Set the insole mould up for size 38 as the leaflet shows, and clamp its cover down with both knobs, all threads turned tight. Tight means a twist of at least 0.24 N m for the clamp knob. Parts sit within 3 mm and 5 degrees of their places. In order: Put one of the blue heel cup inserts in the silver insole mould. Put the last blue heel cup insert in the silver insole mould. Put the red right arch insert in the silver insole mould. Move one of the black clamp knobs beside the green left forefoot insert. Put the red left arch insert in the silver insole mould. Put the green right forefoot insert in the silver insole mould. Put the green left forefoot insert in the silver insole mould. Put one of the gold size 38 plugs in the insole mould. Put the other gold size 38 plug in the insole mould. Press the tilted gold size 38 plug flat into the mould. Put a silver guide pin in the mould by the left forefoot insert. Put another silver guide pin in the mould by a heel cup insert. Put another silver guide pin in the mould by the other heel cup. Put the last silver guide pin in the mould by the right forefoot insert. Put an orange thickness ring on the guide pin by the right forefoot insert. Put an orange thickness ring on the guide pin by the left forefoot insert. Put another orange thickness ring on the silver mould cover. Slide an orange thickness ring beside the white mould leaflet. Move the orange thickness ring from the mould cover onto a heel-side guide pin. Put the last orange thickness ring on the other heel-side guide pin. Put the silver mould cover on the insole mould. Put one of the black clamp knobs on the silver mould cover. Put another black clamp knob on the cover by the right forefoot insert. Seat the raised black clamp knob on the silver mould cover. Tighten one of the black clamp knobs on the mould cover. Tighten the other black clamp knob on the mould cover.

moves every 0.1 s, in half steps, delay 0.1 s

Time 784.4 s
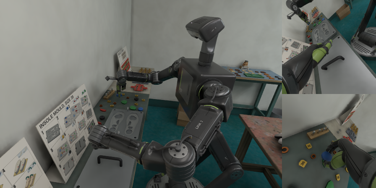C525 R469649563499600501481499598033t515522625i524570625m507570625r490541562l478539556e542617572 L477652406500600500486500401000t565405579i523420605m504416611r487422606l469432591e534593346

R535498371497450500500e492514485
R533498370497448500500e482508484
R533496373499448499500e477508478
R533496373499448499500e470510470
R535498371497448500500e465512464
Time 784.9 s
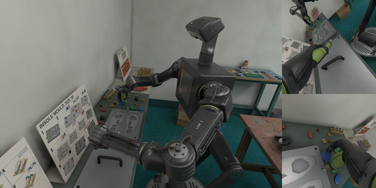C525 R478649530500600501438499579033t515522625i524570625m507570625r490541562l478539556e539620568 L477652406500600500486500401000t565405579i523420605m505416611r487422606l469432591e534593346

R535498374497450500500e460512458
R535496374497452500500e453508448
R535498371499454501500e448506439
R536500373499456501500e448506431
R534504377499460499500e456512424
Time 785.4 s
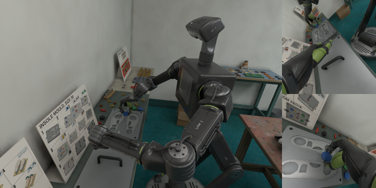C525 R487649496499600501410499544033t515522625i524570625m507570625r490541562l478539556e528623555 L477652406500600500486500401000t565405579i523420605m505416611r487422606l469432591e534593346

R531520391499466499500e474518429
R526538412499472499500e491522446
R517548450497482500500e505518476
R508544482499490501500
R503524500
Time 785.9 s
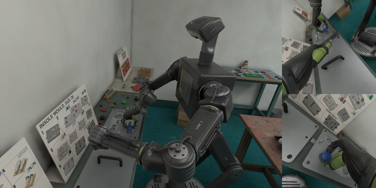C525 R493657470500600501401500516033t515522625i524570625m507570625r490541562l478539556e522627540 L477652405500600500486500401000t565405579i523420605m505416611r487422606l469432591e534593346

R503508503
hold
hold
hold
hold
hold
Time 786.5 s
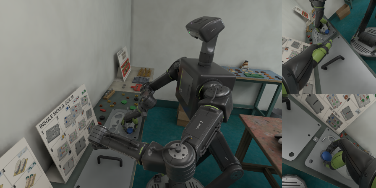C525 R494660469500600500401500515033t515522625i524570625m507570625r490541562l478539556e523628540 L477652405500600500486500401000t565405579i523420605m505416611r487422606l469432591e534593346

hold
hold
R501498504
Rt499504499
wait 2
R495500507500498500500
R492502512
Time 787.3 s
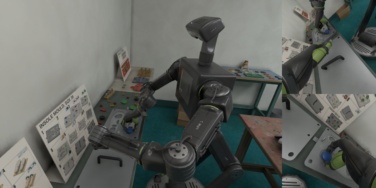C525 R494660470500600500401500515033t514522624i524570625m507570625r490541562l478539556e523628541 L477652405500600500486500401000t565405579i523420605m505416611r487422606l469432591e534593346

hold
R500502503
hold
R501500501
hold
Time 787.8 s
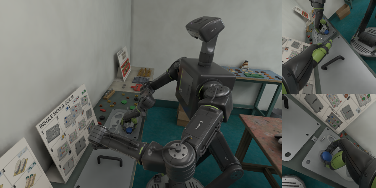C525 R492661471500600500401500514033t514522624i524570625m507570625r490541562l478539556e523627543 L477652405500600500486500401000t565405579i523420605m505416611r487422606l469432591e534593346

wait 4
R503496500500502500500
R501494499500504500500t501505500
R501498499
R501502499
hold
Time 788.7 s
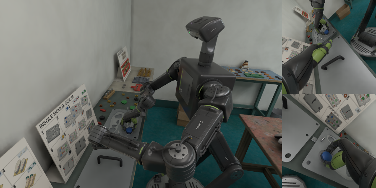C525 R492661471500600500401500516033t515522625i524570625m507570625r490541562l478539556e523628542 L477652405500600500486500401000t565405579i523420605m505416611r487422606l469432591e534593346

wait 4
R503500503t500502500i500499500m500499500
R503502503t500501500i500500501m500499500
Rt500498500i500502500m500502500
R501498501t500495500i500504500m500504500
R501484501t500489499i500511499m500511499r500500501l500500501
